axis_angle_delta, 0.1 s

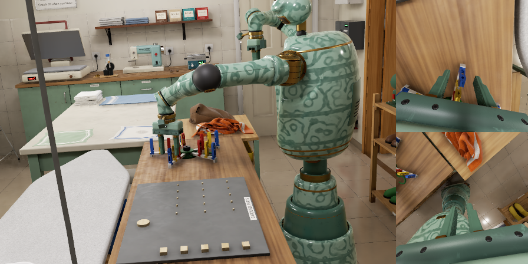R 299 -159 328, 0 0 -100, 0 -100 0, 21. L 485 366 68, 0 1 -100, 100 5 0, 50. Base. Camera -371 1798 598, 44 -86 -27, -90 -44 -7

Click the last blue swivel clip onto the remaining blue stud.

right position: 0.0 0.0 0.0
left position: 0.0 0.1 2.9
base: 0.0 0.0 0.0
